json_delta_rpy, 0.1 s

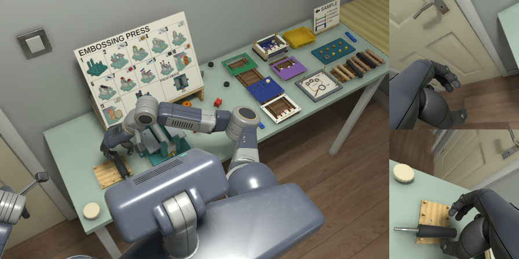R 502 -15 139, 5 -3 -100, 40 92 -1, 42, tips 15 18 125, 24 75 125, 6 76 125, -10 40 66, -22 39 60. L 432 311 201, 0 0 -100, -94 -35 0, 37, tips 15 -20 124, 24 -72 125, 6 -73 125, -10 -40 66, -21 -39 59. Base. Camera -157 84 1124, 51 -30 -81, -51 -86 0

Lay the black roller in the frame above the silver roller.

{"right": {"position": {"x": 7.1, "y": 3.0, "z": -14.1}, "rotation": {"roll": 0.3, "pitch": 0.6, "yaw": 5.3}}}
